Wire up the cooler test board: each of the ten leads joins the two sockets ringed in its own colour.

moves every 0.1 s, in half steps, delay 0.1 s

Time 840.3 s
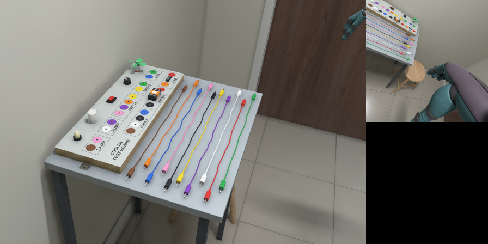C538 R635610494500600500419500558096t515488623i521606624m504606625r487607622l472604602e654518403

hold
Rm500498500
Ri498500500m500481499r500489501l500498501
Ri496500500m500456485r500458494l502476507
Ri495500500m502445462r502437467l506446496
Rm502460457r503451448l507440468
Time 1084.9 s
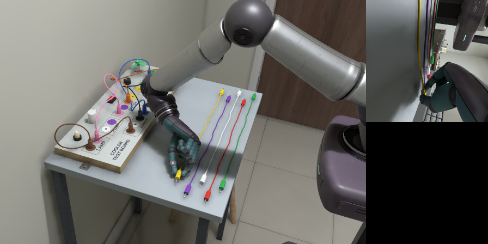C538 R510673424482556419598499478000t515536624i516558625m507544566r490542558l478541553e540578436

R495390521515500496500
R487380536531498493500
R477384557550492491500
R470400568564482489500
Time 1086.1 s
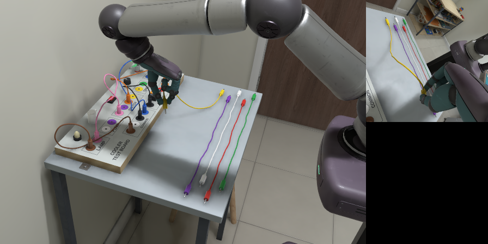C538 R498640455503599489597500526000t515537624i516558625m507545563r489543556l478542551e546563417

R473490585553432526500
R473492587550430530500
R475496589546430533500
R475500589541428534500
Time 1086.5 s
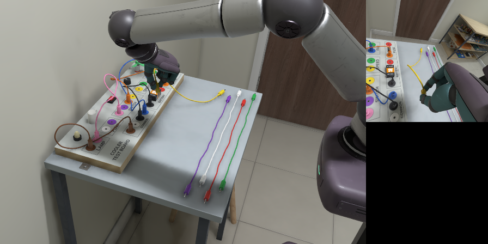C538 R493639468490598514583501555000t515537624i516558625m507545563r489543556l478542551e551558407

R476504593533426535500
R476506595527422536500
R475510599519420533500
R473516599512420526500
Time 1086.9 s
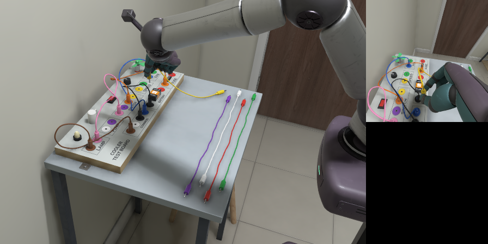C538 R486638486459588523550500587000t515537624i516558625m507545563r489543556l478542551e558552403

R473526599506426517500
R474538591503438509500
R482548570501458504500
R489552545
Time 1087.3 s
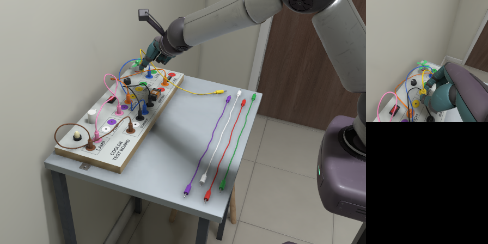C538 R480642501445583507513500599000t515537624i516558625m507545563r489543556l478542551e558550415

R497542520
Rt502511496i502489496
Rt502507498i501494498
Rt502506499i501495499m500500501r500500501
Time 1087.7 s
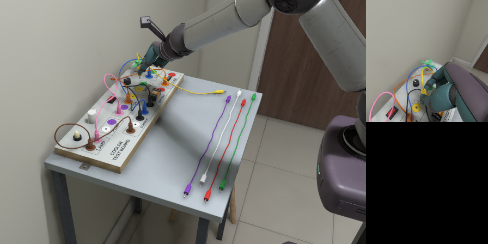C538 R479648504444583504507500600000t515536624i516558625m507545563r489543556l478542551e555553421

Rl501499501
Rt501506498i501494498m499500502r500499501
Rt500505498r500499501
R500498500
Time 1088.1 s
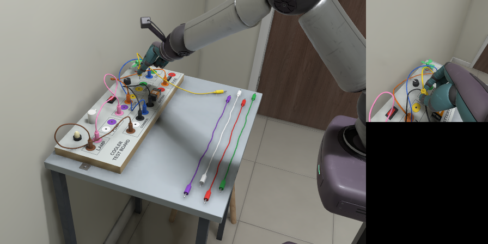C538 R479649504444583504507500600000t516536624i516559625m506545564r490542557l478541552e554554421

R487498494502500500500
R476502486504500501500
R472518484508500501500
R478538487
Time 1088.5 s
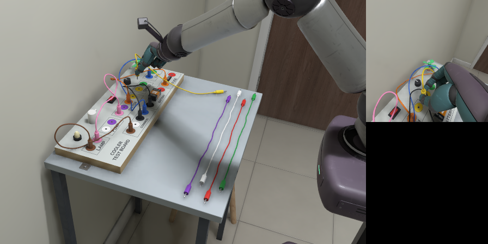C538 R478648503444583505507499600001t515536624i516558625m506545565r490542558l478541552e553555420

R487556492506500503500
R494562497
R500560500
R502548500
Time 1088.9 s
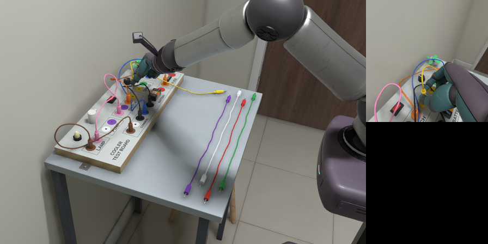C538 R474656502444582507507496600001t515536624i516558625m506545565r490542558l478541552e547563414

R504530501
hold
hold
hold
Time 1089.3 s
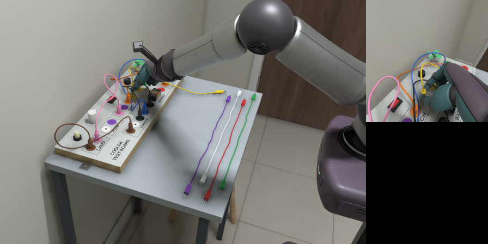C538 R474663502443582508507496600001t515536624i516558625m506545565r490542558l478541552e543569412

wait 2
Rt501507498i501494498
R502500502496500499500i501493498
R500500502492500499500m500500499
R500502502r500501499
R502504502496500501500
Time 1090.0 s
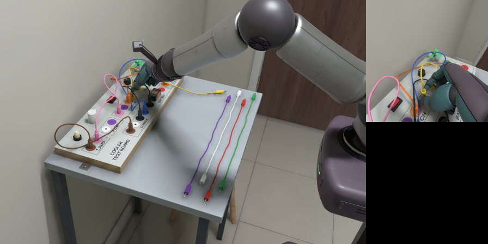C538 R474663502444582506507498600001t515536624i516558625m506545564r490542558l478541552e544568414

R502508500
R504508501
R504510501
R504510501
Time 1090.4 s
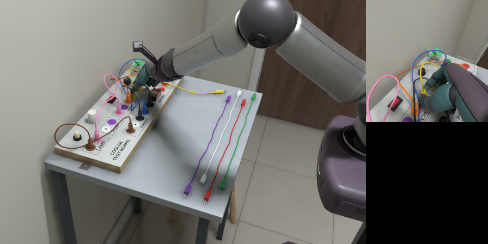C538 R474664502443582505507499600001t515536624i516558625m506545564r490543557l478541552e544568416

R502512500
R502512500t500508498i501492498l500501499
Rt500510497i501491497m500500499r500500499
Rt500512496i501489496
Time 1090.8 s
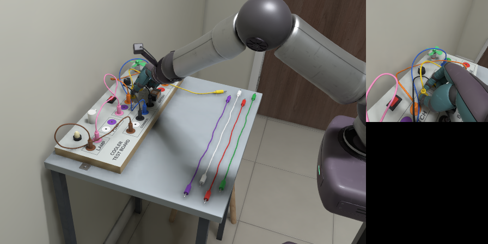C538 R474666502443582505507499600000t516536624i516558625m506545564r490543557l478541551e543569415

Rt501514495i502487495
R502504498t501515495i503485495
Rt501517494i503484494
hold
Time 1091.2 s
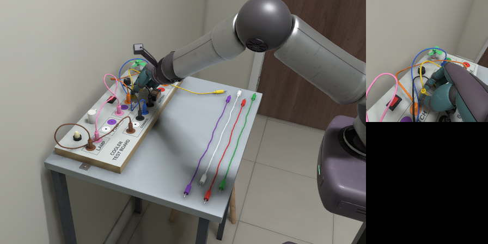C538 R474666502443582505507499600000t516537624i517558625m506545563r490543556l478542551e543569415

hold
R502502500
Rt501512496i501488495m500500502r500500501l500499501
R502500502t500503498i500497498m500499505r500500504l501497503
R502500502499500496500t500496500i499504500m500499509r500499506l501498507
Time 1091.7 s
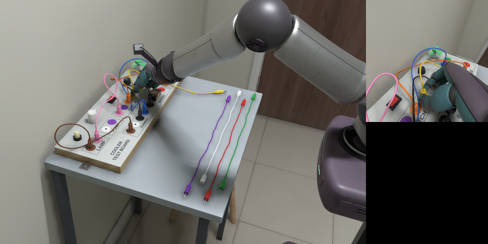C538 R474666502443582505507499600000t516537624i517558625m506545563r490543556l478542551e543569415

R498494502499500482500t499494500i499505500m500499505r500499504l501499505
R495486503497500465500t499494501i499504501r500499503e528458571
R491476503497500453500t499497501m500500502r500500502l500500502
R491470505495500449500m500500503r500500502
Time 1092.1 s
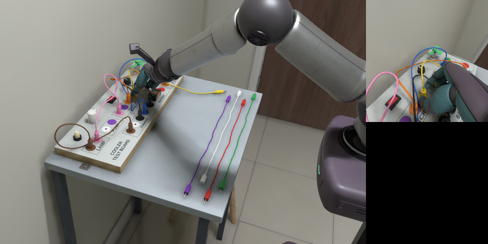C538 R474666502447585505507499600005t515532624i516562625m506543571r490542562l479539557e544567420

R489470504494500447500t500501500i500499500r500500502l500500502
R490474502493500448500m500500502
R496482501496500461500r500499501
Rr500499501
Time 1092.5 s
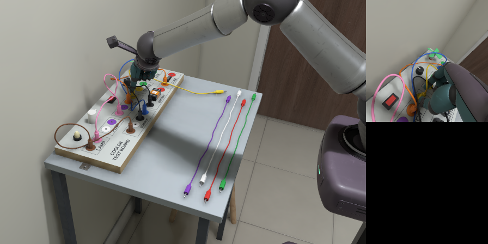C538 R473662502473596503507499600007t515531625i515563626m506543573r490541564l478539559e547564432

hold
hold
hold
hold
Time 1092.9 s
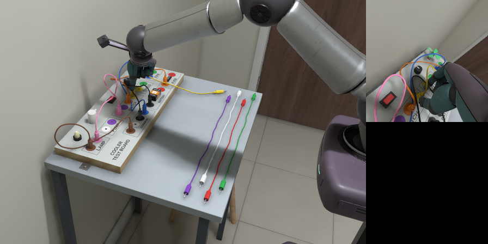C538 R473661502487599501507500600007t515531625i515562626m506543574r490541566l478539559e547565434

R500500500t500506500i500494500
hold
Rt500505500i501493500
Rt500505500i501493500
Rt500505500
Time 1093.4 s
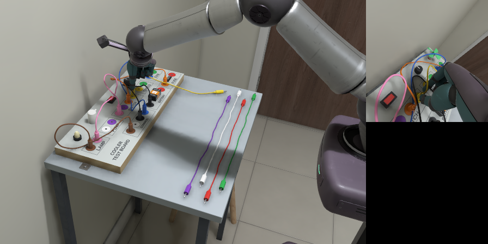C538 R473661502487599501507500600000t515536625i516556626m506543574r490541566l478539559e547565434

R502500500t500502499
R502506500t501508497i502490497m500500499r500500499l501500499
R502514500t501513496i502486495m500500497r500500497l501500497
Rt501515496i502485495
